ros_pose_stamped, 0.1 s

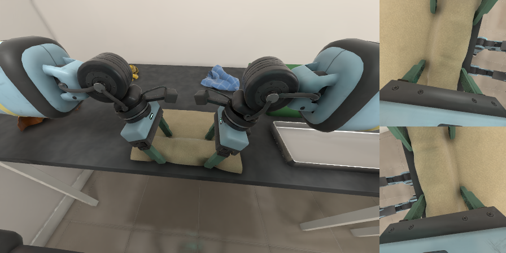R 458 -27 18, 0 34 -94, 100 0 0, 83. L 457 101 19, 0 -35 -94, -100 0 0, 83. Base. Head 6 46. Camera 252 8 315, 69 7 -72, 10 -100 0
right_pose: {position: {x: 0.4576, y: -0.0270, z: 0.0183}, orientation: {x: -0.698, y: -0.696, z: -0.120, w: 0.120}}
right_gripper: {position: 0.0826}
left_pose: {position: {x: 0.4574, y: 0.1007, z: 0.0189}, orientation: {x: 0.697, y: -0.695, z: 0.126, w: 0.124}}
left_gripper: {position: 0.0826}
base: {forward: 0.0000, left: 0.0000, turn_left: 0.000}
head: {pan: 0.099, tilt: 0.800}

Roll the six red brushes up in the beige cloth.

right_pose: {position: {x: 0.4612, y: -0.0272, z: 0.0183}, orientation: {x: -0.698, y: -0.695, z: -0.121, w: 0.120}}
right_gripper: {position: 0.0810}
left_pose: {position: {x: 0.4610, y: 0.1010, z: 0.0189}, orientation: {x: 0.697, y: -0.695, z: 0.126, w: 0.123}}
left_gripper: {position: 0.0811}
base: {forward: -0.0001, left: 0.0000, turn_left: 0.000}
